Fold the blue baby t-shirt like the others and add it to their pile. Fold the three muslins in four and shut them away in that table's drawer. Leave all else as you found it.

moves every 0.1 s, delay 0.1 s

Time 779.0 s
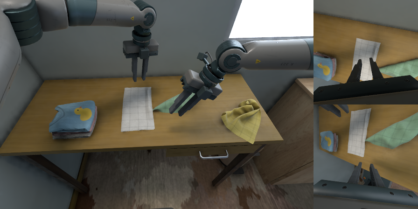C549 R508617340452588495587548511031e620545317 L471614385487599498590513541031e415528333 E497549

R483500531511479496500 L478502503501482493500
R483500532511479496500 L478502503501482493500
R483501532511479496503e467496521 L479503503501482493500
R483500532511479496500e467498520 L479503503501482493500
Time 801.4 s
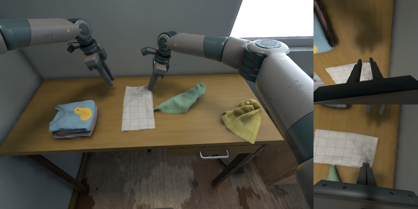C549 R483640397471596498495501600002e566561341 L436627395525597501495500600031e378541322 E497549

R500506503501500491500
R501505505501500495517
R501501507
R501497508500500500506
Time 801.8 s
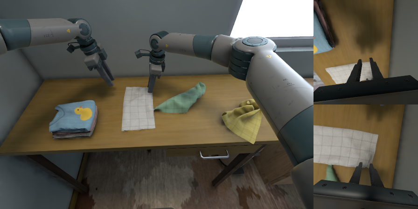C549 R483643399481598499495501600028e558560342 L436627395525597501495500600031e378541322 E497549

R502489508
R503483506 L501499498500500500505
R506481502501500501500 L503498496500503501500
R509484497501500502500 L505496494501506501506e505498503
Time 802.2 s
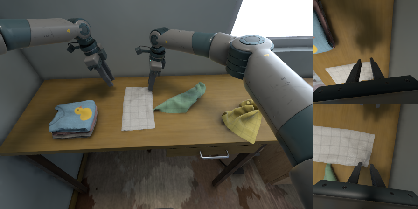C549 R483639401481598498495501600034e556559342 L436627395525597501495500600036e378541322 E497549

R514484494501500503500 L508495491502510502500e506494503
R518483491502500505500 L510495489503514503508e505495502
R521481488502500506500 L512495486503517503500e505496502
R523480486502501507500 L514495483503520504507
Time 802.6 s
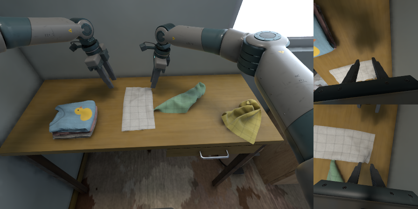C549 R487634400477597500495499600034e563556342 L438627392522598500508498600048e379539322 E497549

R524479484502501508500 L516495482504521504500
R525480483502500508503 L516496481504522504507
R525482481503500508500 L516497481504522504500
R524484480503500507500 L516497480504523504508
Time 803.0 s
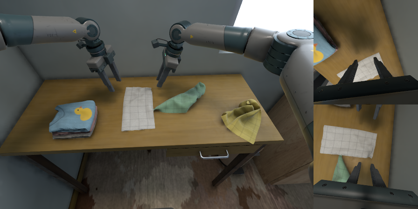C549 R495628395469595504496495600037e580554339 L443625386518598500533494594062e379537322 E497549

R523487479504501505500e541494485 L517498480504523504500
R522488478504501504500 L517498480503523504504
R521489476505501503500 L517499480503523503500
R521489475505501503500 L518500479502523503504
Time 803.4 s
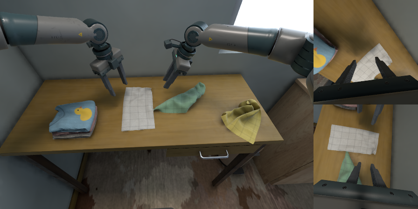C549 R503623388463593509498489599037e595552333 L449625380513599500557493582074e380535323 E497549

R520489474506501502500 L518502479502523503500
R520490473506501502500 L519503479501523503505
R520491472505501502500 L518504478501522503500e514499507
R520492471505501503503 L518505478501522503504
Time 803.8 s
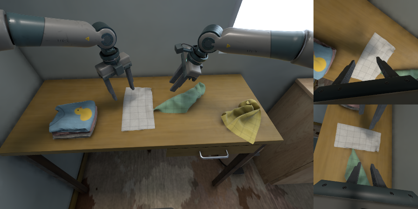C549 R510620379461591516500482598037e608550326 L455626373509600499578493563083e383535324 E497549

R520492469505501503500 L519507478501523503500
R519493468506500502500 L519508477501523503504
R518494467506500502500 L519510477501523503500
R516495467506501502500 L519510477501522503503
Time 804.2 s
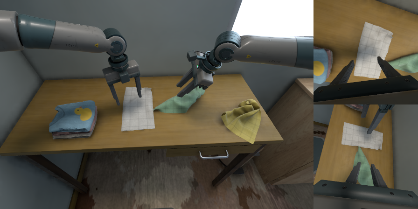C549 R517618369458588523501475597040e620550318 L461629366505600499592496539091e387534326 E497549

R514496468505501502500e524501477 L518510479501520503500
R512497471504501502500 L516509481501518503500
R510498476503500502500 L513508485501515502500
R508499481502500501500 L509506488501511501500
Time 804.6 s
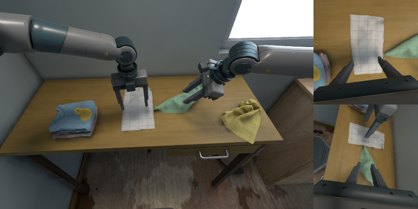C549 R522617359457585529503469595040e629550309 L467632359501600499599499517094e392535329 E497549

R504499488 L505504492500507500500
R501499493501500500500 L502501495500503500503
R499499497 L500500498
hold
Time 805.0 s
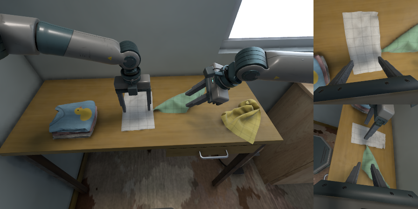C549 R524617356456584531503467594040e632551306 L469634357500600499600500509097e394536330 E497549

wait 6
R498499499 L498499499
hold
hold
hold
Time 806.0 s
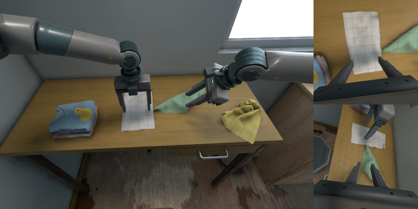C549 R523617356456584531503467594040e632551306 L469634357500600499600500509097e394536330 E497549

hold
L499506498
L500513497
L500519496e504511503
L501519496e505509503
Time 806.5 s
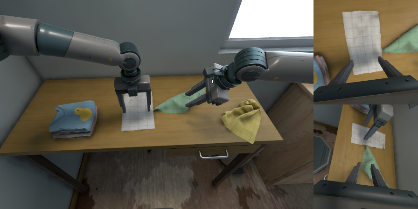C549 R523617356456584531503467594040e632551306 L469636357500600499600500509097e394537330 E497549

L501517497
R499499499 L500514498
L499512498
L499511498
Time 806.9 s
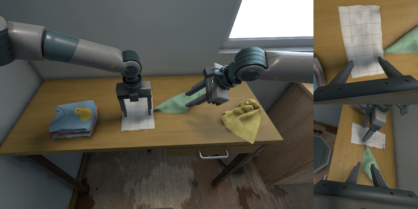C549 R523617356456584531503467594040e632551306 L470642356500600499600500509097e396540331 E497549

L500507495
L501503491500501500497
L502501486500501500508
L503501482
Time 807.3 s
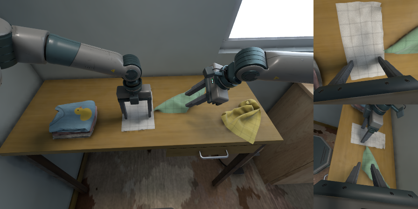C549 R523617356456584531503467594040e632551306 L470645355500600500600500509097e396542331 E497549

L503501481
L503501480500501500500
L502501479
L502501479
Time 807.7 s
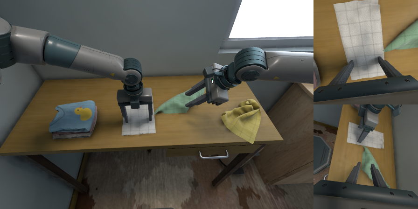C549 R523617356456584531503467594040e632551306 L471645350500600500600500508095e396541331 E497549

L502501481499501500500
L502500484
hold
hold
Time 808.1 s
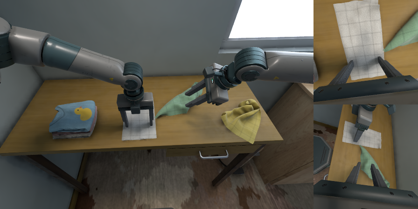C549 R523617356456584531503467594040e632551306 L472645344500600500600500507095e396541331 E497549

hold
hold
L500501494
L501501490
L501500485
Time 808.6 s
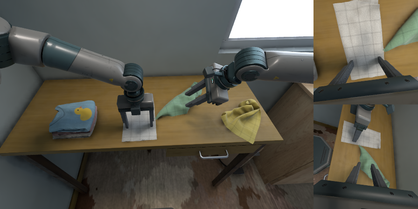C549 R523617356456584531503467594040e632551306 L472645343500600500600500507095e396541331 E497549

L502500483
L502500481500501500500e504498501
L503500480
L503500480
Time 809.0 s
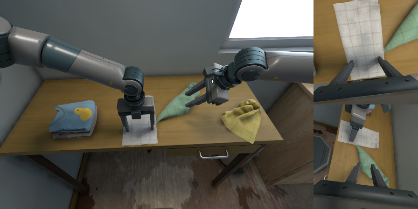C549 R523617356456584531503467594040e632551306 L473645338500600500600500507095e396541331 E497549

L502500480
L502500480
L502500481
L502500482500501500500
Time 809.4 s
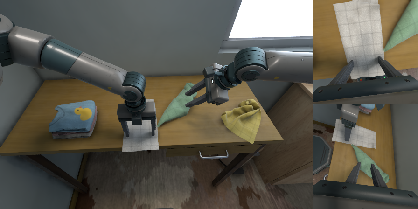C549 R523617356456584531503467594040e632551306 L474645332500600500600500506095e398540331 E497549

L502499486
R500498499500499500500 L500491491
R501496500501498500500 L499481496500500500490
R502494500502498500500 L496469501502500499490
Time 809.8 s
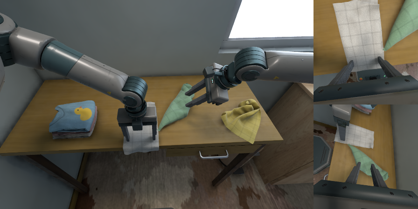C549 R523617356456584531503467594040e632551306 L475644327500600500600500505095e399540332 E497549

R503492500503497500500 L492462505504500498489e485473490
R504491500503496500500 L484460513507500497500e475471485
R504490500503496500500 L477461519508500496489e467473480
R504490501503496500500 L472462524509500496500
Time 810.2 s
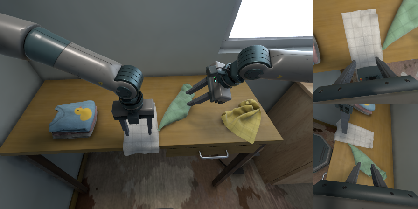C549 R524615356455583531500465594040e634550304 L473633329502600504600498505076e394532328 E497549

R503491501503496500500 L469463527509500496490
R504491501504496499500 L470465528510500495500
R504491500504496499503 L471467527511500494492
R504490500503496500500 L474469526513500493500
